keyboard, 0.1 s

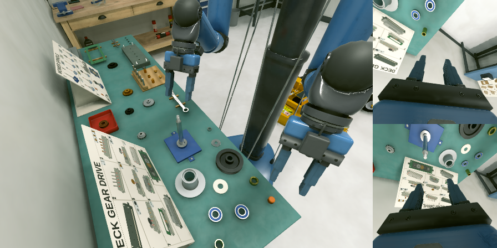R -50 362 449, -19 90 -39, 91 0 -42, 58. L 182 360 156, -27 87 -42, 83 0 -55, 44. Base. Camera 673, -5 75 66, 100 7 0

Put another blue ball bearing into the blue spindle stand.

R> d1 B -25 3 -2.3
